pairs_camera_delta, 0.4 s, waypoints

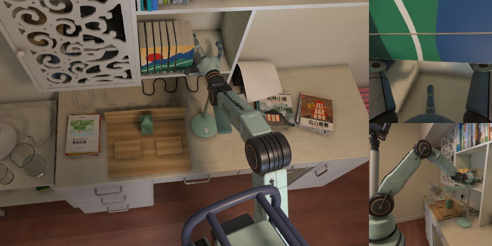R 68 -306 1308, -25 -82 52, 52 -57 -64, 123, tips 0 -69 147, 60 35 147, -60 35 147. Base. Camera 1457, 8 -43 -90

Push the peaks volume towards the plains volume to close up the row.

position x=-20 y=+1 z=-2 rotation rx=+0.1 ry=-0.4 rz=+0.5 grip=+1 thumb thumb_x=+0 thumb_y=-1 thumb_z=+0 index index_x=+0 index_y=+0 index_z=+0 middle middle_x=+0 middle_y=+0 middle_z=+0 | base forward=+0 left=+0 turn_left=+0.0
